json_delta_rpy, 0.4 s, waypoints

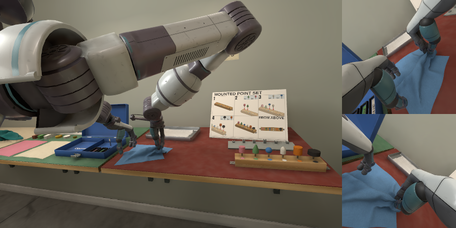R 579 -281 51, 0 0 -100, 100 -6 0, 0, tips 21 42 153, 28 60 154, 6 58 153. L 570 -108 51, -1 0 -100, -94 35 1, 73, tips 21 -11 153, 30 -105 155, 6 -104 154. Base. Camera -324 -478 412, 97 12 -21, 11 -99 -9

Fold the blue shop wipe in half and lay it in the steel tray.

{"right": {"position": {"x": 0.2, "y": 0.1, "z": 0.1}, "thumb": {"thumb_x": 3.5, "thumb_y": 23.8, "thumb_z": -8.5}, "index": {"index_x": 0.8, "index_y": -16.4, "index_z": -7.9}, "middle": {"middle_x": -0.1, "middle_y": -4.9, "middle_z": -3.0}}, "left": {"position": {"x": 7.2, "y": -1.5, "z": -0.1}, "rotation": {"roll": -0.2, "pitch": -0.3, "yaw": 0.0}, "thumb": {"thumb_x": -0.5, "thumb_y": 0.3, "thumb_z": -0.5}, "index": {"index_x": 0.1, "index_y": 0.5, "index_z": 0.1}, "middle": {"middle_x": -0.1, "middle_y": 0.5, "middle_z": -0.1}}}
